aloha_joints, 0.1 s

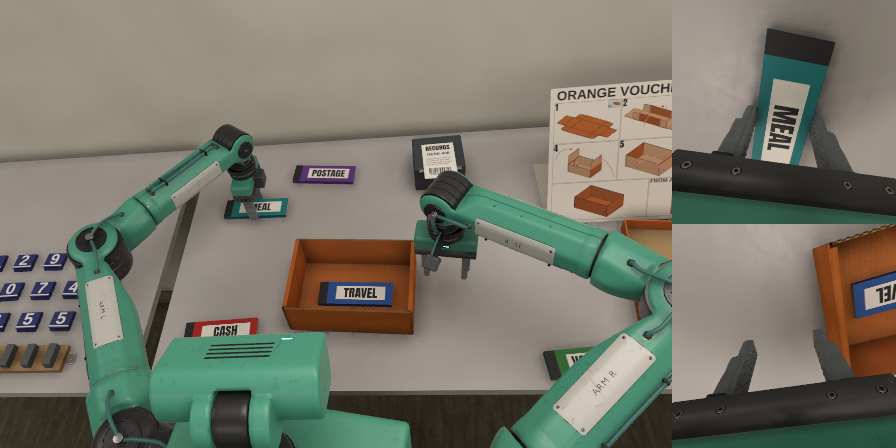R joints 116 42 -103 110 -71 87 -114, 525 -171 124, 0 0 -100, 0 100 0, 60. L joints 95 37 -97 66 95 -88 -53, 739 319 18, 0 0 -100, 99 15 0, 55. Torso joints 452. Base. Camera -134 -228 1070, 60 24 -76, 21 -97 -14
[1.659, 0.649, -1.691, 1.147, 1.662, -1.538, -0.928, 0.50, 2.018, 0.729, -1.800, 1.925, -1.234, 1.527, -1.992, 0.55, 0.452, 0.000, 0.000, 0.000]

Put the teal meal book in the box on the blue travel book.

[1.666, 0.647, -1.688, 1.145, 1.663, -1.546, -0.928, 0.45, 2.018, 0.729, -1.800, 1.925, -1.234, 1.526, -1.992, 0.55, 0.452, 0.000, 0.000, 0.000]
